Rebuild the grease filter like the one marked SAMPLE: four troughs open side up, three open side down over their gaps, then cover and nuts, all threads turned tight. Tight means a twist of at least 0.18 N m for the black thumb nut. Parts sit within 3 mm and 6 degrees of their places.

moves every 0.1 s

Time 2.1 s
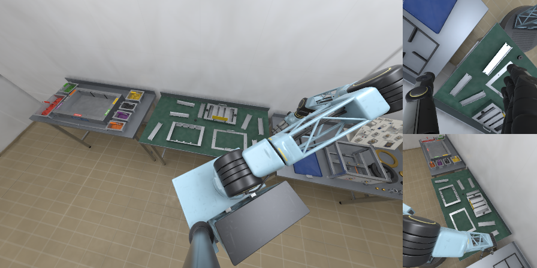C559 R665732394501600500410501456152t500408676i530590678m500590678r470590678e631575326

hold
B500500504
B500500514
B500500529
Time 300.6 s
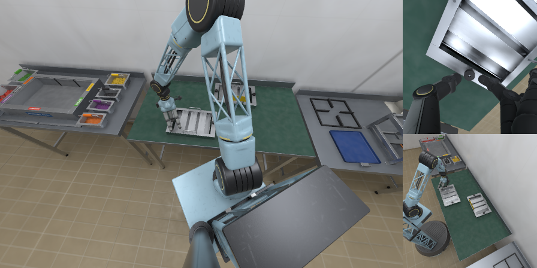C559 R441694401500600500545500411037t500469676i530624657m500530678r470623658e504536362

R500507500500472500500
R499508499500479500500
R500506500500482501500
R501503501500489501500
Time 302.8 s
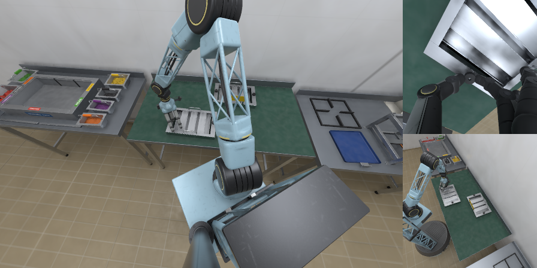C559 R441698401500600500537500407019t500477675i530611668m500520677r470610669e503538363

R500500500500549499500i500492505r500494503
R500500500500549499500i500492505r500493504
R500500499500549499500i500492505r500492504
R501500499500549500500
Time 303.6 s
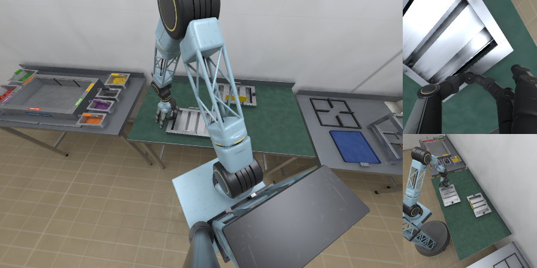C559 R441698401500600500416500445019t500477675i530598675m500520677r470596676e487534352

R500500499500545500500
R500500499500530500500
hold
hold
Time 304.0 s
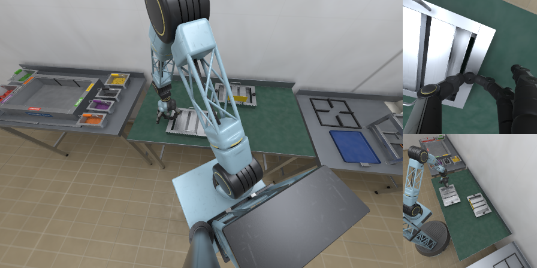C559 R441698401499600500401499486020t500477675i530598676m500520677r470595676e482533348

hold
R500500499500512499500
R500500499500522499500
R500500498500519500500
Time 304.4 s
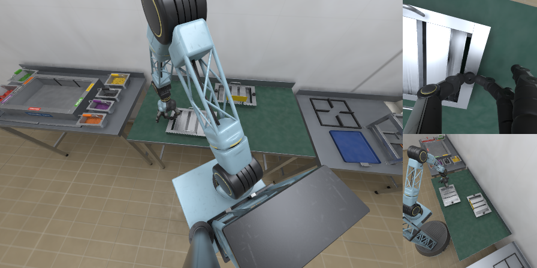C559 R441698401500600500400500501020t500477675i530598676m500520677r470595676e480533347

hold
R500500499500501500500
hold
hold
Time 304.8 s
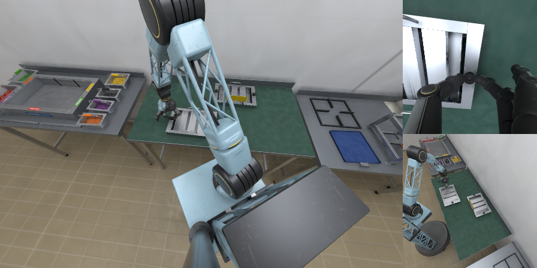C559 R442698401500600500400500508020t500477675i530598676m500520677r470595676e480533346

R500500499500516500500
R500501499500530499500
R500500498500526499500
hold
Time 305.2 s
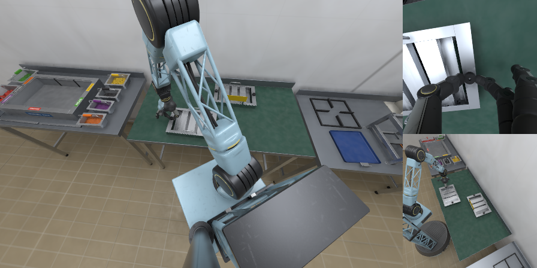C559 R442698401500600500406500534020t500477675i530598676m500520677r470595676e476533344

hold
hold
R500501498500517500500
R500501498500531500500
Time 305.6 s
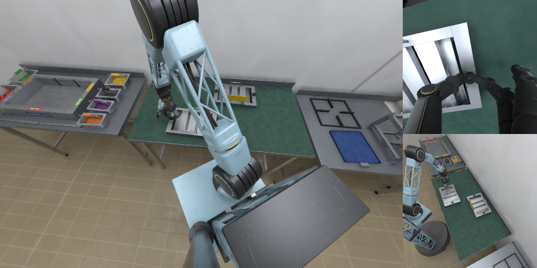C559 R442698401500600501407500537020t500477675i530598676m500520677r470595676e475533343

R499500498499527500500
hold
hold
hold
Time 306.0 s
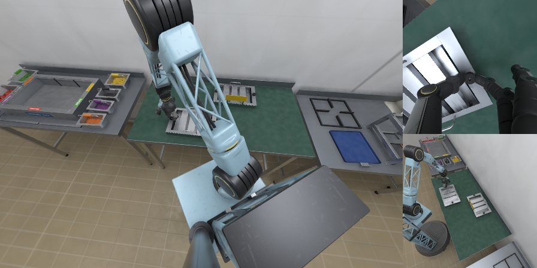C559 R441698401500600500422500563019t500477675i530598676m500520677r470595676e473534342

R500501499500513499500
R500501499500527499500
R500500498500535500500e482503487
R500500499500534500500
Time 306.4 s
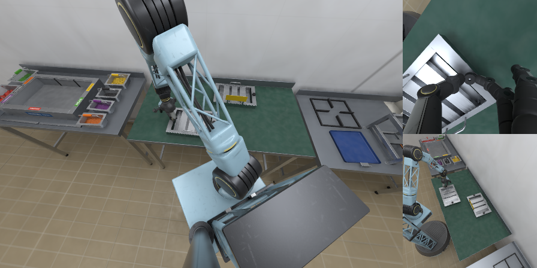C559 R442698401500600500443500582019t500477675i530598676m500520677r470595676e469534339

R500500499500523500500
hold
hold
hold
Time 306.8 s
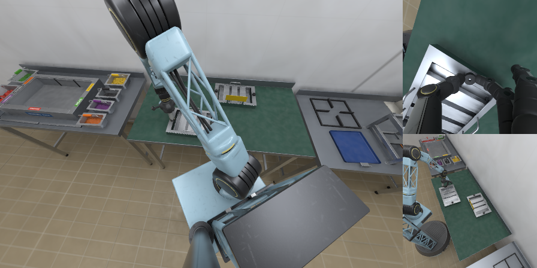C559 R441698401499600501460499592020t500477675i530598676m500520677r470595676e467535337

hold
R501501500499515499500
R501501500499529499500
R501501500500537499500
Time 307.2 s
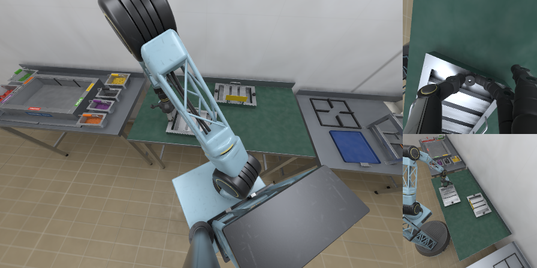C559 R441698401500600500483500598018t500478675i530598676m500520677r470595676e465535336

R503500500500535500500
R504500500500524500500
Rm500462481
Rm500470485
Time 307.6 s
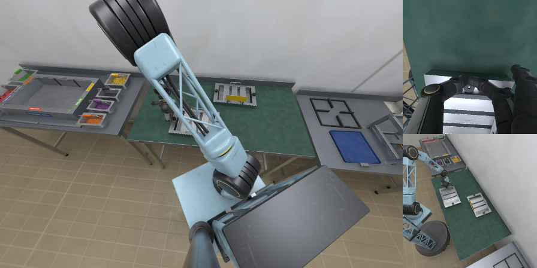C559 R441698401500600500510500600000t500487672i530598676m500503671r470595676e461536333

Rt500513495m500485493r500499500
Rt500508498i500499500m500492498r500498500
Rt500505499m500495499
Rt500504499i500501499m500497500r500501500
R501500500t500498500i500510495m500505502r500511495
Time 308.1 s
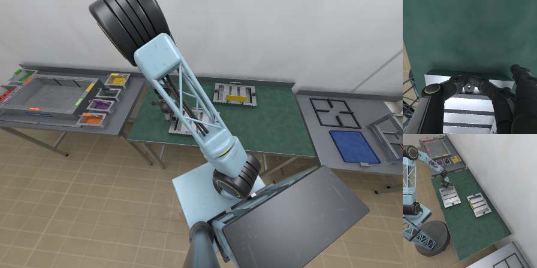C559 R441698401500600500510500600000t500486674i530597676m500505673r470593676e461536333

Rt500488501i500521487m500517504r500522488
Rt500483502i500522485m500523505r500523486
Rt500485502i500518486m500520504r500519487
Rr500512490
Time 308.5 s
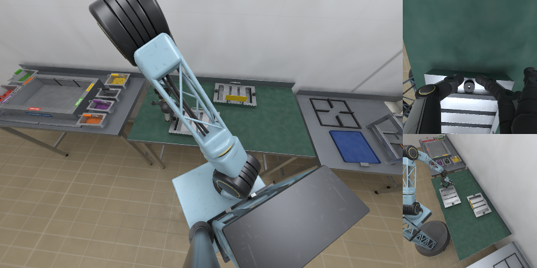C559 R441698401500600500510500600029t500473675i530620661m500525678r470618663e461536333

hold
Rm500503500
Rr500505496
R500499500m500502500r500505496
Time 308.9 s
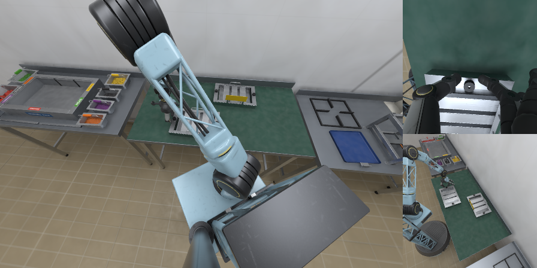C559 R441698401500600500510500600037t500469676i530624657m500529678r470620661e461536333

R500496500
R500491500
R502488500500498500500m500499500
R507486499500491500500
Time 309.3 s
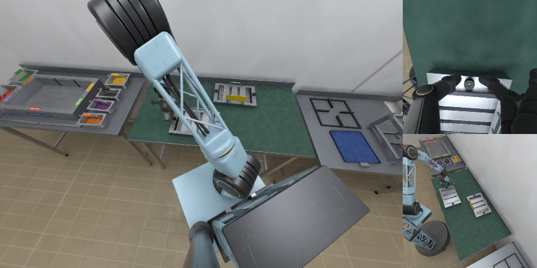C559 R442695401500600500509500600038t500469676i530624657m500530678r470625657e462535331

R516485498500484500500
R529485497500481500500
R541486495500480500500
R551490494499480500500
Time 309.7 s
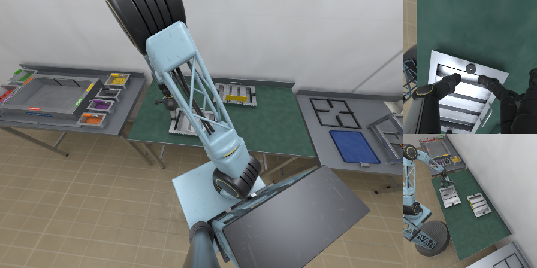C559 R450690400500600501489499599037t500469676i530624657m500529678r470625657e472528331

R558494493499480500500
R561498493500480500500
R562499492500480500500
R562499492500480500500
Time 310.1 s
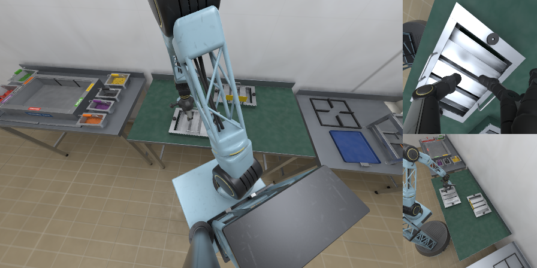C559 R475688396499600501458499591037t500469676i530624657m500529678r470625657e488522333

R561500493499481500500
R560501493500481499500
R558502493500481499500
R556503493500481499500
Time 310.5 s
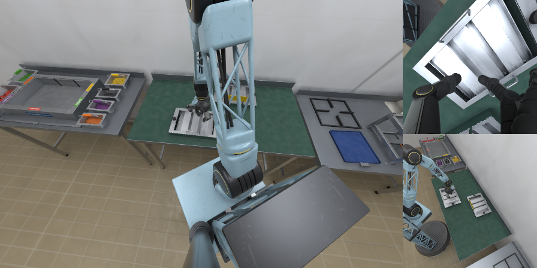C559 R499688393500600501435499576037t500469676i530624657m500529678r470625657e504518335

R553504494500481500500
R545504495500481500500
R537504495500482500500
R525504497500488499500e511501504
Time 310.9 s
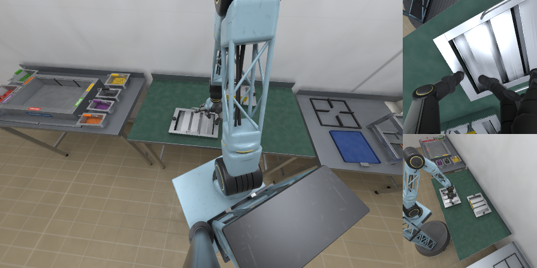C559 R518689391499600501417499556037t500469676i530624657m500529678r470625657e517517337

R514504498
R505502499
R502501500
hold
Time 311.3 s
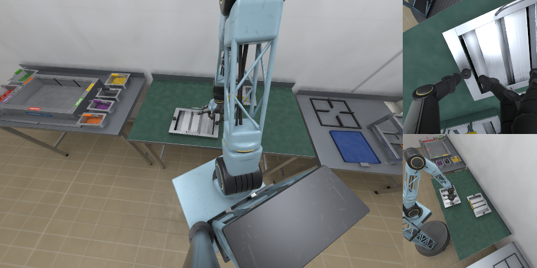C559 R522691390500600500415500552037t500469676i530624657m500529678r470625657e518518338

hold
hold
hold
R504503498
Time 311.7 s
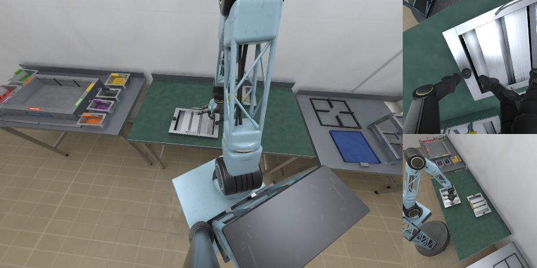C559 R522691390500600500415500553037t500469676i530624657m500529678r470625657e518518338

R507506496
R507510497
R503511499
R500511500
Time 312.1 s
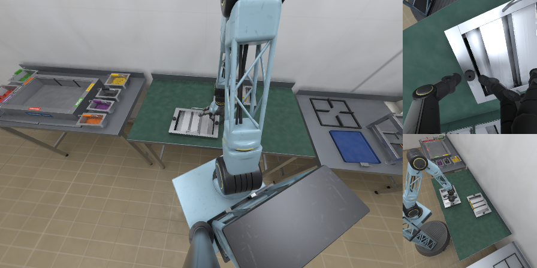C559 R524695389500600500415500553037t500469676i530624657m500529678r470625657e519519341

R500509500
R501506500
R500504500
R500502499
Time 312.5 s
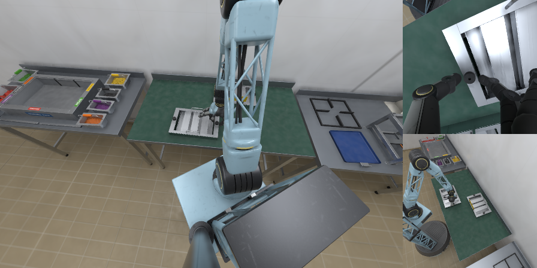C559 R524697389500600500415500553037t500469676i530624657m500529678r470625657e519521344

hold
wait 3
Rt500503500m500497500
R500500500500501500500t500505500m500495500
Rm500495500
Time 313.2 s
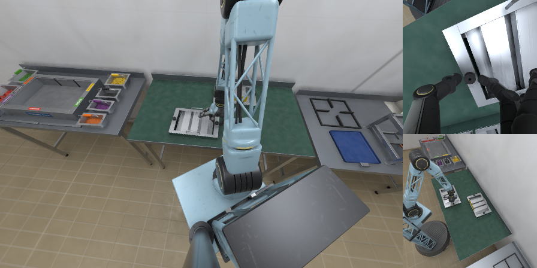C559 R524697389500600500415500553035t500470676i530624657m500528678r470625657e519521344

R501500500500502500500t500505500m500495500
Rt500505500m500495500
R500500500500503500500t500505500m500495500
R500500500500508500500t500501500i500499501m500497499
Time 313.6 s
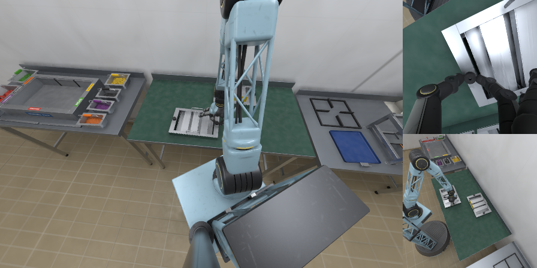C559 R524697389500600500417500555024t500476676i530624657m500523678r470625657e519521344

R500501500500516500500t500505498i500495504m500490496r500497503
R500501500499532500500t500510496i500493506m500483493r500493506
R500501500499547500500t500512495i500492506m500481492r500492506
R500500500500555500500t500512496i500492506m500480493r500492506
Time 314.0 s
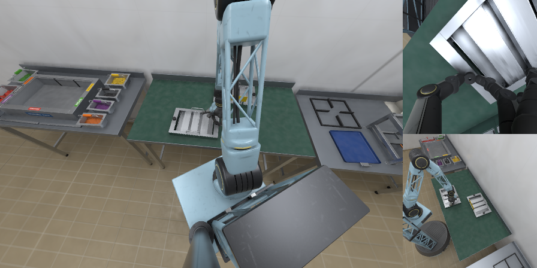C559 R525697389500600500445500584021t500477675i530618662m500521677r470619662e515522345

R500500500500557500500i500492506r500492506
R500500500500557499500i500492505r500492505e471504498
R499500500500558499500i500492505r500492505
R499500500500557499500i500492505r500492505
